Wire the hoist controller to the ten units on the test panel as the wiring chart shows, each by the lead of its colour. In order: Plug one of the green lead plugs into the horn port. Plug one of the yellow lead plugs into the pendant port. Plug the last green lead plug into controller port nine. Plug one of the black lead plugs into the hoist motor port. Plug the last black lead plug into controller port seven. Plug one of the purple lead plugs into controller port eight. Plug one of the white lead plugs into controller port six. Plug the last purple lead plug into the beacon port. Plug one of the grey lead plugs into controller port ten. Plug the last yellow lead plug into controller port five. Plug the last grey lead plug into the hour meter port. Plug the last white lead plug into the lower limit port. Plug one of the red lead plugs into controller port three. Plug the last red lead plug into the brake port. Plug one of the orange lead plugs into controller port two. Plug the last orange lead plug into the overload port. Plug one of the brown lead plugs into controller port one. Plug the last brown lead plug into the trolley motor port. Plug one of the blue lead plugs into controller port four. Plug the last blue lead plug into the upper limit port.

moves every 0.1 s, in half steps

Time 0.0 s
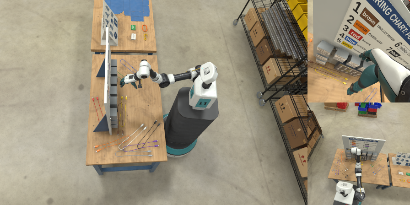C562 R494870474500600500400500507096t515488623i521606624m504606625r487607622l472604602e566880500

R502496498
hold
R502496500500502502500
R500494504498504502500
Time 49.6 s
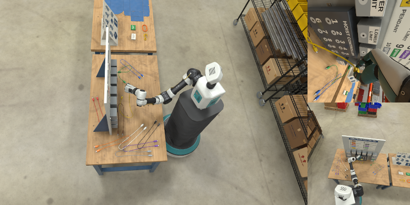C562 R495917503500562578400500501002t515534624i517558626m507545563r490543556l478542551e579932488

R514404488506500500500
R514402488506500500500
R514400488506500500500
R514402488506500500500
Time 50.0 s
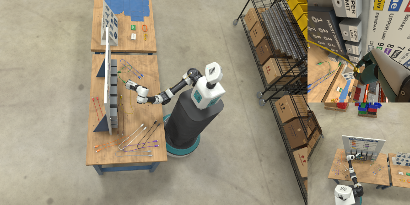C562 R497900501500559581400500501002t515534624i517558626m507545563r490543556l478542551e574922481

R514402488508500500500
R514402486508500500500
R514400486506500500500
R516402488506500500500
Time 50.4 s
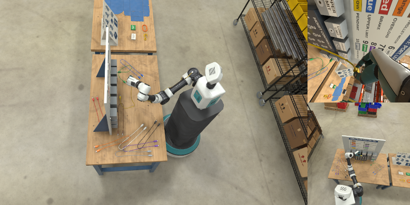C562 R500877498501555584400500501002t515534624i517558626m507545563r490543556l478542551e569910475

R516402488506500500500
R514402488506500500500t506524491
R514400488508500500500
R514402488508500502500
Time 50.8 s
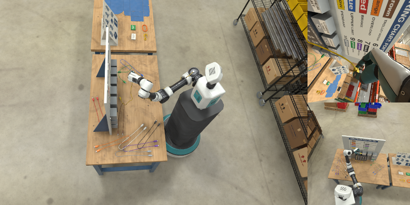C562 R502857496501550586400500501003t517534624i517558626m507545563r490543556l478542551e565896471

R516402488506500502500
R516402488506500500500
R516402488506500500500t502524490
R514400488506500500500
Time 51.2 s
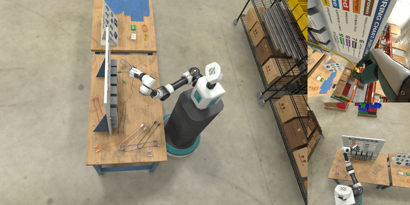C562 R504839494501547588400500501003t518534624i517558626m507545563r490543556l478542551e564879468

R514402488506500502500
R516404488506500502500
R516406488506500500500
R514410490506498500500
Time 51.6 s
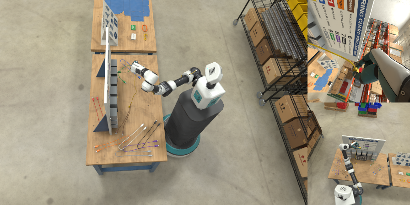C562 R507817491502543590400500501003t518534624i517558626m507545563r490543556l478542551e565861468

R514420490506498502500
R512428490
R510438492504500500500t501524490
R510450494504500500500
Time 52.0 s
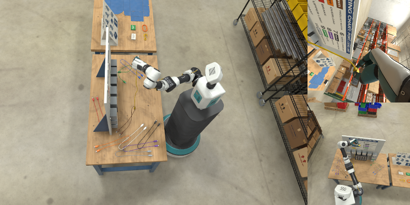C562 R508803489501540592400500501003t517534624i517558626m507545563r490543556l478542551e569845470

R508470496
R506486498
hold
hold
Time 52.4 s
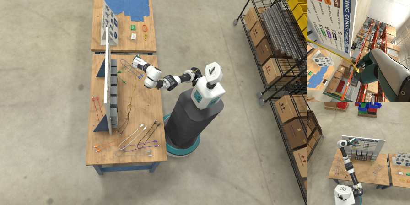C562 R508801489501539592400500501003t517534624i517558626m507545563r490543556l478542551e571840470

hold
hold
R506496498
hold
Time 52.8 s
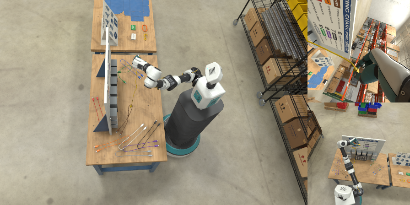C562 R508801489501539592400500501003t517534624i517558626m507545563r490543556l478542551e571841470

hold
hold
hold
Rt501524491
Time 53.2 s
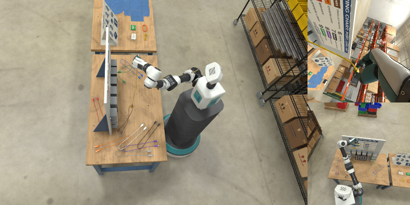C562 R509801489501539592400500501003t517534624i517558626m507545563r490543556l478542551e571841470

hold
hold
hold
hold
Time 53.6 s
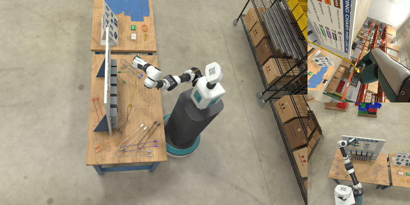C562 R509801489501539592400500501003t516534624i517558626m507545563r490543556l478542551e571841470

hold
hold
hold
hold
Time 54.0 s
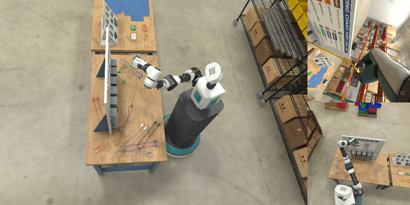C562 R509801489501539592400500501003t516534624i517557626m507545563r490543556l478542551e571841470

hold
hold
hold
hold
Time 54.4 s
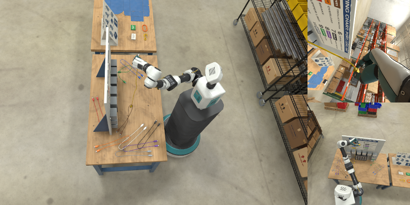C562 R509801489501539592400500501003t516534624i517557626m507545563r490543556l478542551e571841470

hold
R497512478500494500500
R489528456500488500500
R483540440500482500500
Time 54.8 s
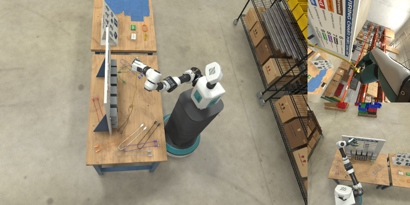C562 R506805484496539592400500495003t516534624i517557625m507545563r490543556l478542551e571843468

R482542436500480500500
R480544436500480500500
R481542438500482502500
R483538444500484502500
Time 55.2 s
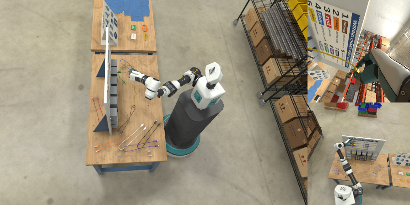C562 R501815470483539590402500481003t516534624i517557625m507545563r490543556l478542551e572851463

R487532452500486500500
R495516472500490500500
R502504490
hold
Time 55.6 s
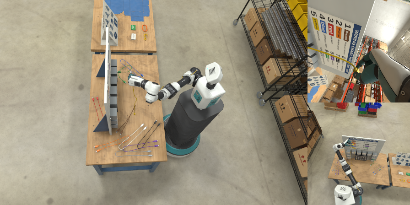C562 R499819465478539589403500476003t516534624i517557625m507545563r490543556l478542551e573855460

R504496500
hold
hold
hold
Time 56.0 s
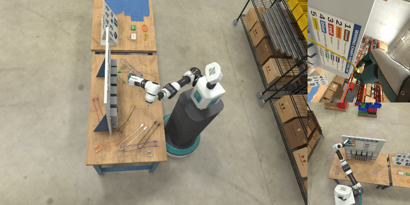C562 R499819466478539589403500476003t516534624i517557625m507545563r490543556l478542551e573855460

hold
hold
hold
hold
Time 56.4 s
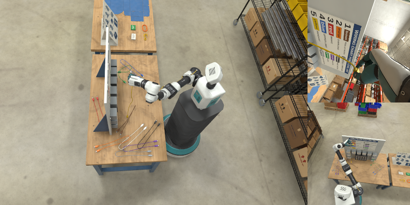C562 R499819466478539589403500476003t516534624i517557625m507545563r490543556l478542551e573855460

hold
hold
hold
hold
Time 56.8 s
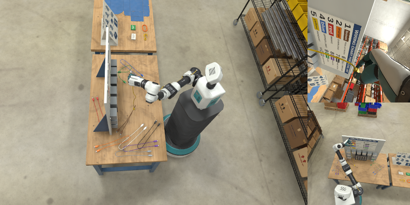C562 R499819466478539589403500476003t516534624i517557625m507545563r490543556l478542551e573855460

hold
hold
hold
hold
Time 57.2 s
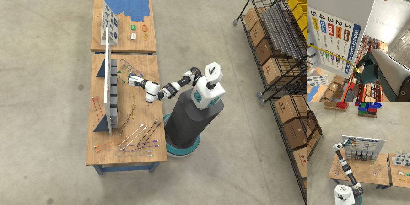C562 R499819466478539589403500476003t516534624i517557625m507545563r490543556l478542551e573855460

hold
hold
hold
hold
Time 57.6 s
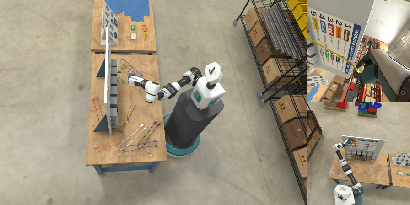C562 R499819466478539589403500476003t516534624i517557625m507545563r490543556l478542551e573855460

hold
hold
hold
hold
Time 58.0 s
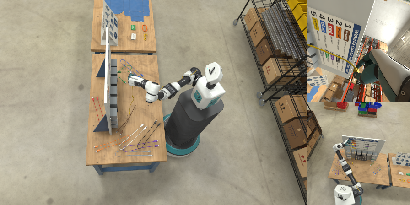C562 R499819466478539589403500476003t516534624i517557625m507545563r490543556l478542551e573855460

hold
hold
hold
hold
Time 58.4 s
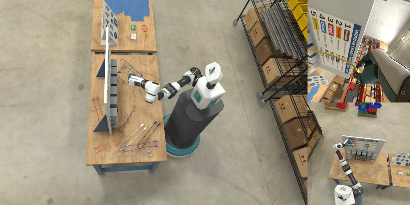C562 R499819466478539589403500476003t516534624i517557625m507545563r490543556l478542551e573855460

hold
hold
hold
hold
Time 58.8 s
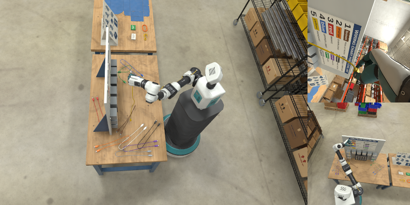C562 R499819466478539589403500476003t516534624i517557625m507545563r490543556l478542551e573855460

R504496504500502500500
R511496526500506500500t502521492i503477490
R517494552500510500500t502519493i503480491
R520496564500512500500t502517494i502481492
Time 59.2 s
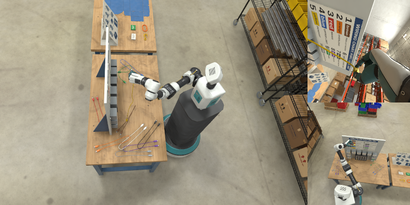C562 R500818471481539590402500479003t516534624i520558626m507545563r490543556l478542551e571857462

R522498567500514500500t502516495i500482492
R524498565500514500500t504515495
R524496565500516500500t504515495i501484493
R524496565500516500500i500485494
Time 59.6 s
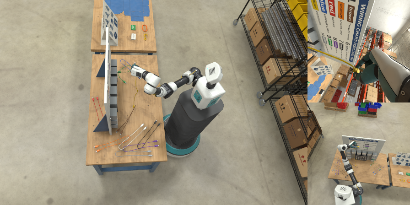C562 R505819487491539591400500491003t515533624i516557625m507545563r490543556l478542551e567862465

R524496565500514500500
R524496565500514500500
R522496565502514500500t502515496i502486495
R522496565502514500500
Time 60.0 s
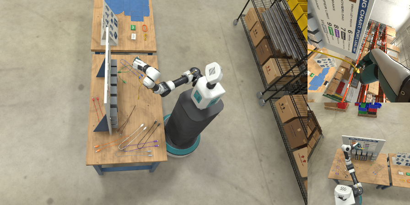C562 R509819501500539592400500500004t516533625i516557625m507545563r490543556l478542551e563865470

R524496563500514500500
R524496565500516500500
R524496565500514500500
R522498565500514500500
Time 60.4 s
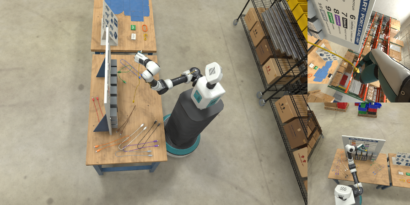C562 R514819515510539591401500511003t516533625i516558625m507545563r490543556l478542551e559868476

R524496565500514500500
R522496565500514500500
R522496565500514500500
R522496565500514500500t501514495
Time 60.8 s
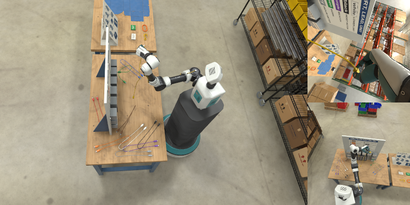C562 R518819529519539590402500521003t516533625i516558625m507545563r490543556l478542551e555869485

R524496565500514500500
R524496565500514500500
R524496565500514500500
R524496565500514500500
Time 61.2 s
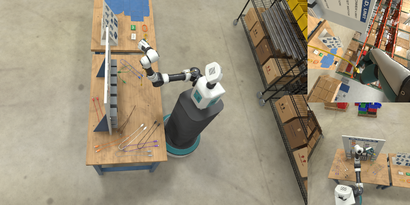C562 R522819544528540587405500531003t516533624i516558625m507545563r490543556l478542551e552870494

R524498563500514500500
R524500565502514500500
R522502565502514500500
R522504565500514502500t500514496
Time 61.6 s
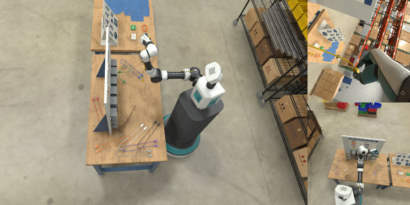C562 R527820558537539584408500540003t516533624i516558625m507545563r490543556l478542551e549871505

R524504565500514502500
R524504565500512500500
R524502565500512500500
R522504565500514500500
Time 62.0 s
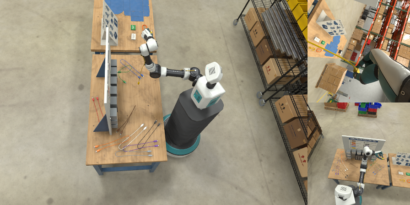C562 R531821572545539580413500549004t515533624i516558625m507545563r490543556l478542551e548873517

R522504565500514500500
R522504565500514500500
R524504563500512500500
R524504565500512500500
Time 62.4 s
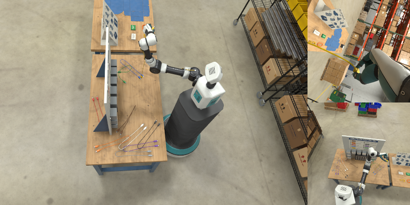C562 R536823586553539575418501557004t515533625i516558625m507545563r490543556l478542551e550874529

R524506565500514502500
R522510565502514502500
R522514563502512500500
R522516563500512500500
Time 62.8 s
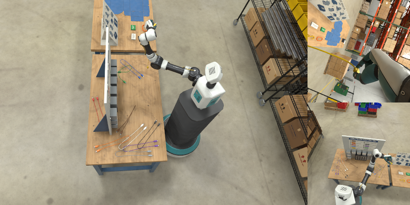C562 R540826600560539570424500565004t515533624i516558625m507545563r490543556l478542551e553876542

R521518561500512500500
R524518563500512500500
R523518561500512500500
R521518561500512502500
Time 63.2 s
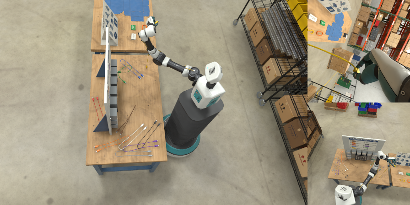C562 R544831613566539564430500572004t515533624i516558625m507545563r490543556l478542551e558879555

R521518561500512502500
R522518563500512500500
R522518563500512500500
R520522568500512500500
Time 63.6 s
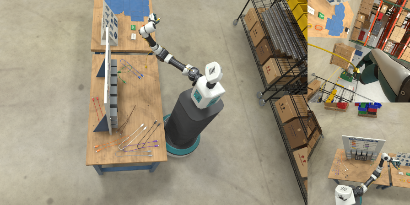C562 R548836627572539558437500578004t515533624i516558625m507545563r490543556l478542551e566880567

R514528564498510496500
R478536521494490484500
R443544473491470472500
R423550444491460466500
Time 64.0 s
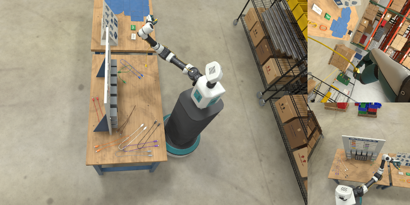C562 R544843631572533561433510573004t515533624i516558625m507545563r490543556l478542551e571882573

R422552438491458466500
R429556440491456468500
R435558444491456468500
R441558445491456468500
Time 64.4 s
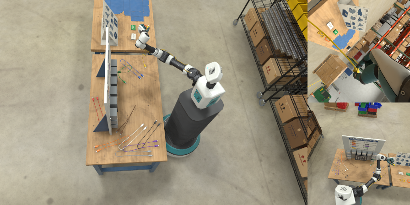C562 R527855620556521580419532549004t515533624i516558625m507545563r490543556l478542551e572891571

R441558443493456468500
R445560441493456470500
R449558441493456472500
R451560441495454470500
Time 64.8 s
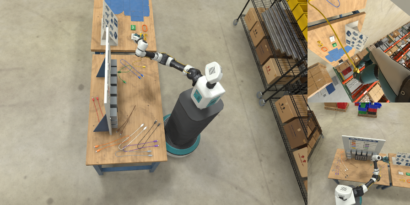C562 R514868608532515593417553520004t515533624i516558625m507545563r490543556l478542551e573898570

R457556445497458472500
R475534465498474484500
R492510486498490494500
R502496498498498500500
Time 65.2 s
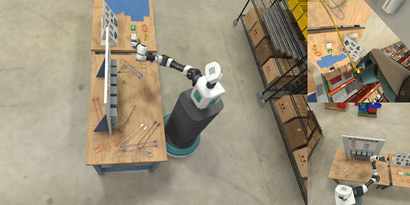C562 R507877601514513598423564503003t515533624i516558625m507545563r490543556l478542551e574902569

hold
hold
Rt500514495
hold
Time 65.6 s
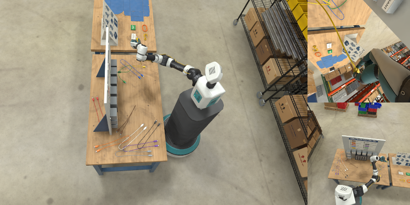C562 R507876601514514598423563502003t515533624i516558625m507545563r490543556l478542551e574901570

R500494498
R498494498
hold
hold
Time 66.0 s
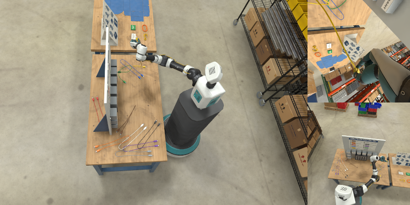C562 R507876601514514598423563502003t514533624i516558625m507545563r490543556l478542551e573902568

hold
hold
R487524474500480490500
R471550451497462478500
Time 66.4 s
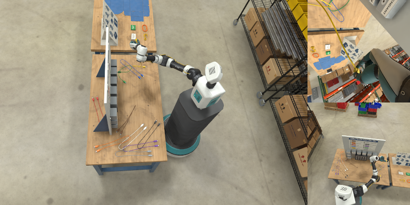C562 R505880598506513599426567495003t514533624i516558625m507545563r490543556l478542551e574902569

R465564439497454472500
R465564439497452472500
R469566439497452474500
R473566439497452474500
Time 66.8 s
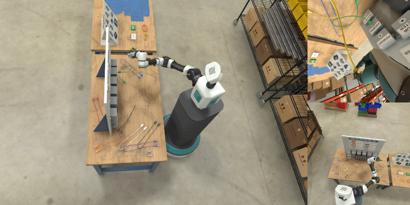C562 R496895585475517596446580472003t514533624i516558625m507545563r490543556l478542551e578907570

R475564439495452474500
R477564439495450476500
R481564438497450478500
R484566438497450478500
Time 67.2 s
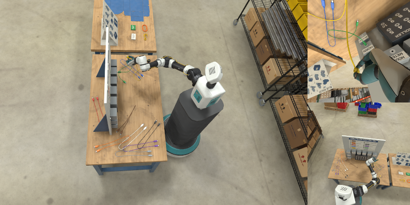C562 R490909572447525581474586457003t514533624i516558625m507545563r490543556l478542551e581909572

R487564440495450478500
R487560444496452480500
R477550459496460486500
R465538477498472490500t503514496
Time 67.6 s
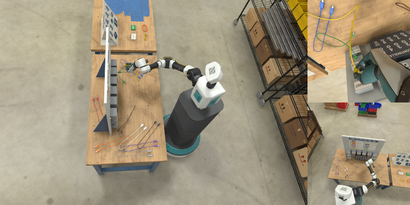C562 R485922562429535561500587450003t514533624i516558625m507545563r490543556l478542551e584912572

R454522493498484494500
R452510499
R468500499
hold
